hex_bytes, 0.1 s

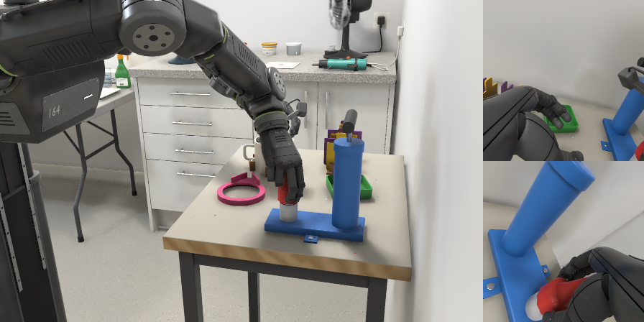R 75 372 803, -1 100 0, 29 0 -96, 32, tips 14 15 104, 20 61 105, 4 59 104, -8 35 48, -18 34 43. L 75 313 989, 10 58 -81, -99 0 -12, 36, tips 12 -15 104, 20 -63 105, 5 -64 105, -8 -34 55, -18 -33 50. Base. Camera 1292, -1 36 93, 100 3 0

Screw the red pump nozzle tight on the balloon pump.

80080080080180681CC497EB79081A80883880C80082880B8008008007FC7F980E8008008008008008008CD800800800800800800800800800800800800800800800800800800
